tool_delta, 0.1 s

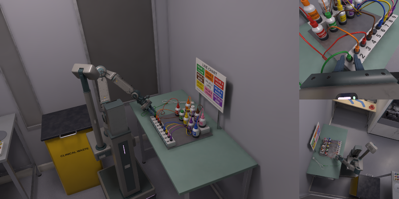R -64 1204 1713, 64 71 -29, -42 0 -91, 28. Base. Camera 1295, -4 53 85, 100 9 0

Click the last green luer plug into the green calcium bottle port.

R499500480 B500500500
